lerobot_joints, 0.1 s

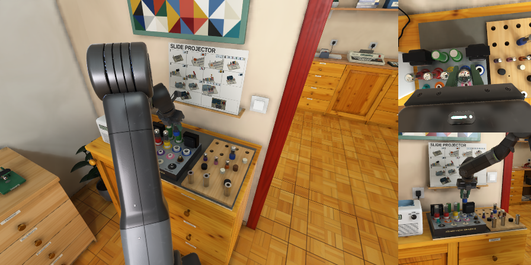R joints 9 38 79 -23 46 54, 642 -218 189, 27 -33 -91, -76 -65 1, 28. Torso joints 480. Base. Camera -87 -33 689, 75 -31 -58, -38 -92 0
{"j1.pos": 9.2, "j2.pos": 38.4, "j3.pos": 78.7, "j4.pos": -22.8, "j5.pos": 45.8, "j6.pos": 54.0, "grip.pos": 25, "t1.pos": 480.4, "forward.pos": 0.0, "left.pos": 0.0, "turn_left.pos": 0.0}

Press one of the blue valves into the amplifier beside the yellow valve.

{"j1.pos": 8.8, "j2.pos": 40.3, "j3.pos": 81.4, "j4.pos": -24.5, "j5.pos": 41.6, "j6.pos": 57.0, "grip.pos": 0, "t1.pos": 480.5, "forward.pos": 0.0, "left.pos": 0.0, "turn_left.pos": 0.0}
